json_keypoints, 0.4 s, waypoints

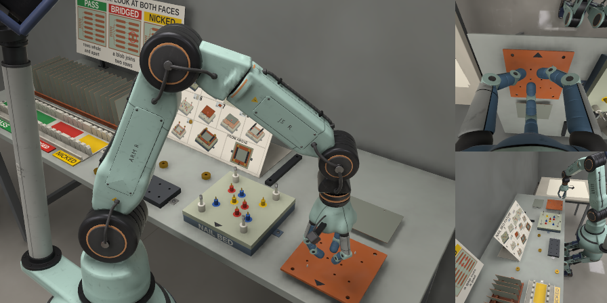R 230 -364 126, -1 -5 -100, 48 87 -4, 21, tips 0 -18 146, 17 10 146, -15 9 146. Base. Camera -422 -606 853, 65 51 -56, 60 -80 -4
{"arm": {"points": [230.7, -358.1, 246.2, 219.7, -381.7, 127.3, 239.6, -345.7, 125.4], "thumb": [0.0, -18.3, 146.1], "index": [17.1, 9.7, 145.9], "middle": [-15.4, 8.9, 145.9]}, "base": [0.0, 0.0, 0.000]}

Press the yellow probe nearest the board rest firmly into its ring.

{"arm": {"points": [274.2, -274.0, 239.6, 265.7, -291.6, 120.3, 280.5, -265.0, 119.2], "thumb": [0.0, -18.0, 146.7], "index": [15.7, 9.4, 146.3], "middle": [-16.4, 9.1, 147.0]}, "base": [-0.1, 0.0, 0.000]}
